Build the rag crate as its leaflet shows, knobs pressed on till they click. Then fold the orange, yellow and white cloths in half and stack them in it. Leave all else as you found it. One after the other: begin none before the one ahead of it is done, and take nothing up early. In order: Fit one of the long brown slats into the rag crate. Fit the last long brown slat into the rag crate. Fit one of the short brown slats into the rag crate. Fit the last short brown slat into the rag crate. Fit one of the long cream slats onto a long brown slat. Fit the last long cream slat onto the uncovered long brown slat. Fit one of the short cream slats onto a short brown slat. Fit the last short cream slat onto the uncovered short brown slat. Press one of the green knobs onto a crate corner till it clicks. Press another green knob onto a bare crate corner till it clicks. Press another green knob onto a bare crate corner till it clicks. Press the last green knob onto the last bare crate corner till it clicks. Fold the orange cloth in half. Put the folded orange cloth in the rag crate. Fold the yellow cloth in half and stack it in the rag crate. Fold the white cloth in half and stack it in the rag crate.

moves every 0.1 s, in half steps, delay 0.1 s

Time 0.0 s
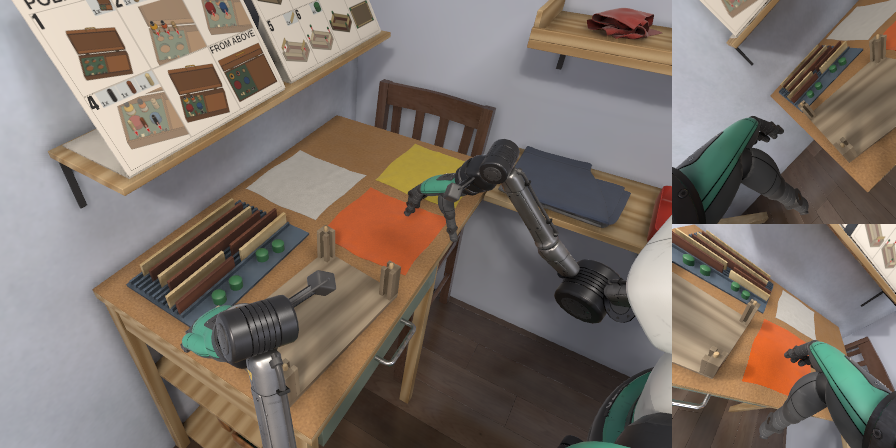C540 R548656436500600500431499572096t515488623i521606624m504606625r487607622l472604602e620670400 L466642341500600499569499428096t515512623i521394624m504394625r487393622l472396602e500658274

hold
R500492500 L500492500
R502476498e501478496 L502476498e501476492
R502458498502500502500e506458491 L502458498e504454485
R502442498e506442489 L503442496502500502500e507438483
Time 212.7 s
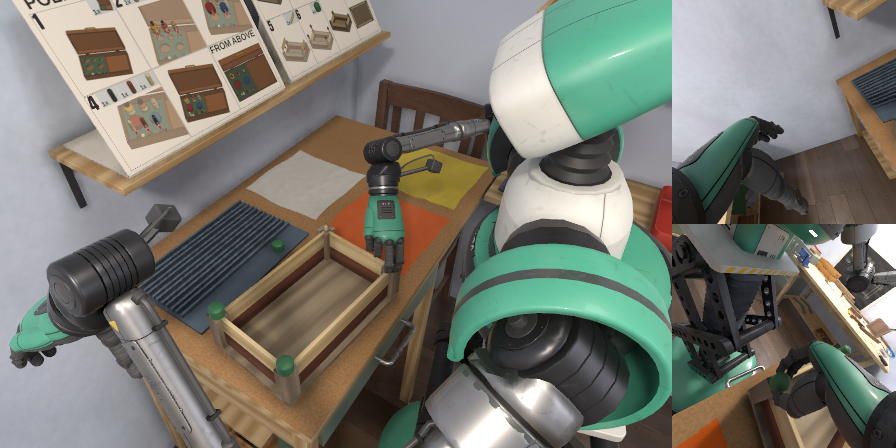C540 R526667419502600498503498400020t514531624i524567625m505564625r490543556l478542551e593624485 L428619328500600500595500468096t515512623i521394624m504394625r487393622l472396602e495630282

Rm500489495
R502498500
Rt503521493
R502500500
R500500500t503520493i499489497m500490496
R500500500
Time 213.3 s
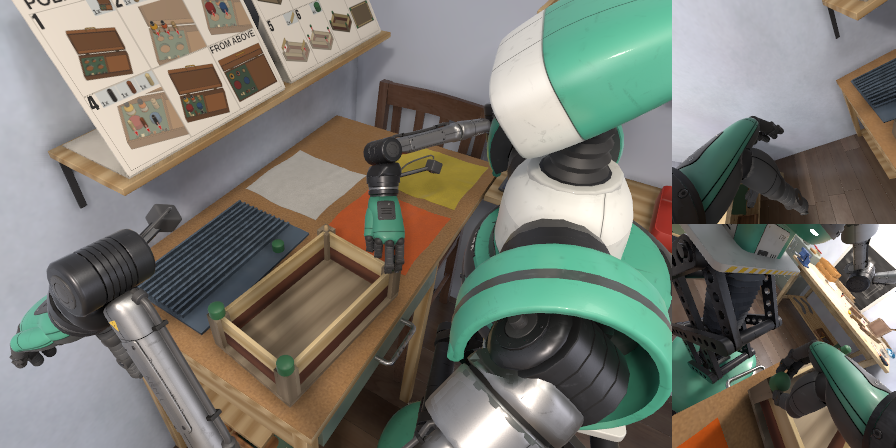C540 R526668419502600498503498400020t514530624i524567625m505564625r490543556l478542551e593624485 L428619328500600500595500468096t515512623i521394624m504394625r487393622l472396602e495630282

Rt502519493i498490497
R500498500t502519494i498490497m500491496
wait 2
Rt501510497i499495498m500495498
Rt500501500i499500500m500500501
Rt500499500i500501500m500501500
Rt500499500i500502500m500502500
Rt500499499i500502500m500502499
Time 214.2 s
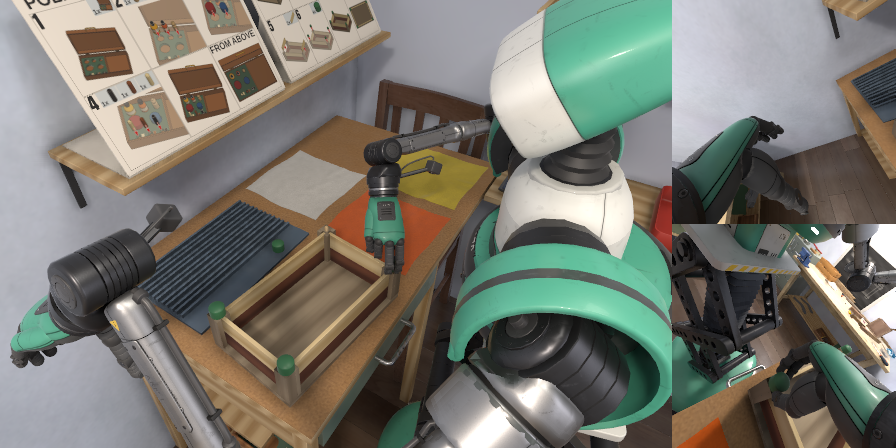C540 R526668419502600498503497400025t515528624i524569626m505566625r490543556l478542551e593624485 L428619328500600500595500468096t515512623i521394624m504394625r487393622l472396602e495630282

Rt500498500i500502500m500503500
Rt500493500i500505500m500506500r500500503l501498502
Ri500503500m501505500r500499504l500499503
Rr500498507l501498506
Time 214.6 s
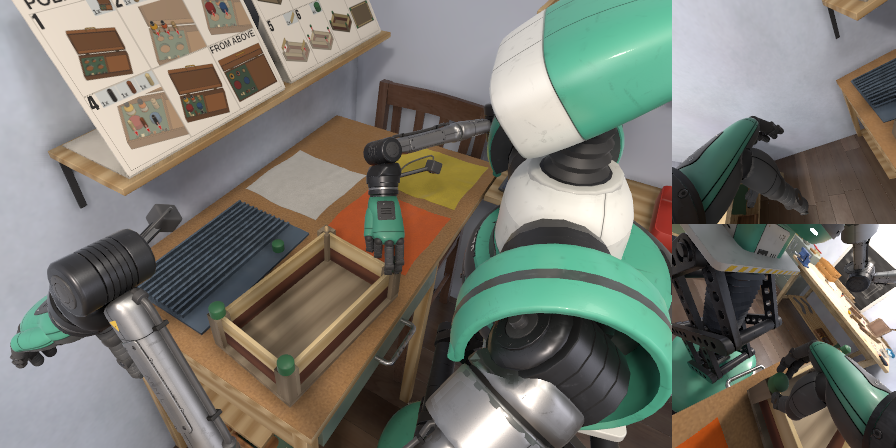C540 R526667419502600498503497400033t514523624i524572625m505571625r490542557l478541552e593624485 L428619328500600500595500468096t515512623i521394624m504394625r487393622l472396602e495630282

hold
Rm500501500r500500504l500500503
Rr500500502l500500502
Rr500500502l500500502
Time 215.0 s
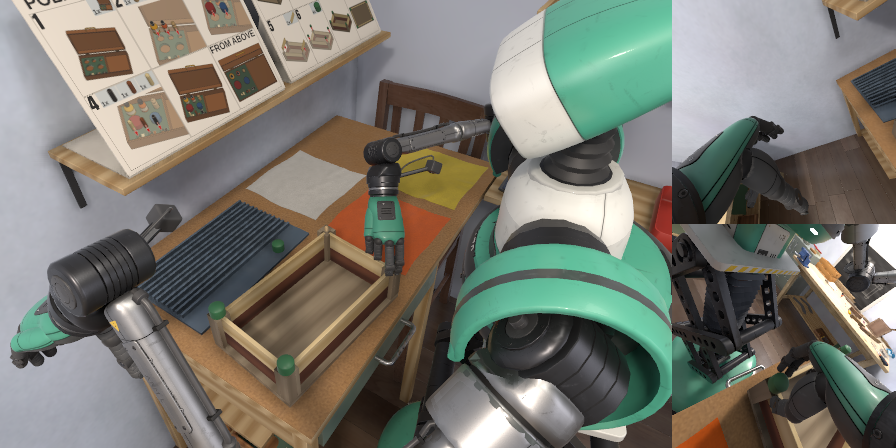C540 R526668419502600498503497400038t514520624i524573625m506573625r490541564l478540558e593624485 L428619328500600500595500468096t515512623i521394624m504394625r487393622l472396602e495630282

hold
Rr500500502
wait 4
R500502500
hold
hold
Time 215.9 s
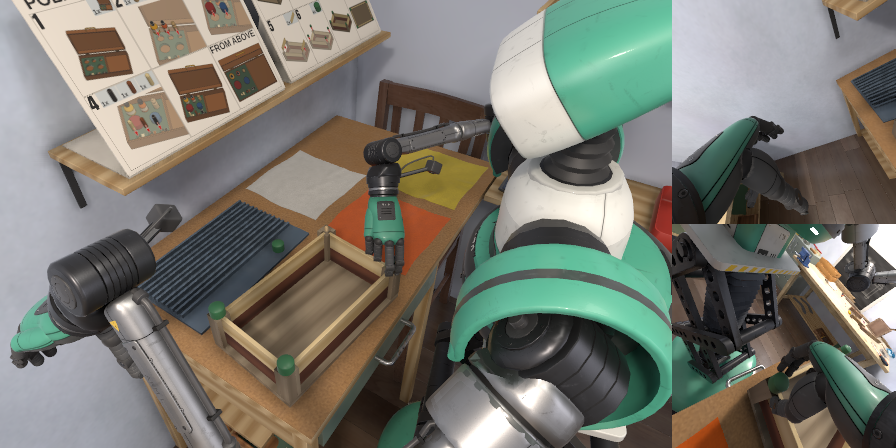C540 R526668419502600498503498400038t514520624i524573625m506573625r490541566l479540559e593624485 L428619328500600500595500468096t515512623i521394624m504394625r487393622l472396602e495630282

hold
R500494500
R500486500
R500476500
R500470500
